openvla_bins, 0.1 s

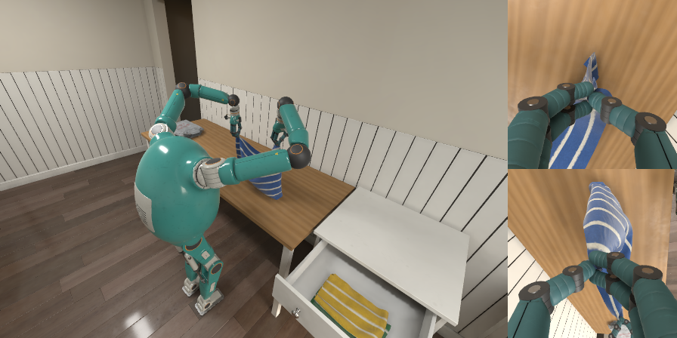R 132 -145 1137, -4 62 79, -87 37 -34, 0, tips 0 -6 144, 12 5 146, -12 3 145. L -111 -227 1419, 5 80 59, 52 -53 67, 0, tips 0 5 143, 12 -7 145, -12 -7 145. Base. Camera 1666, 5 -85 -52

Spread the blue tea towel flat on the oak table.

129 128 126 127 129 128 0 128 128 128 128 128 128 128 128 128 123 121 125 129 126 126 0 128 128 128 128 128 128 128 128 128 128 128 128
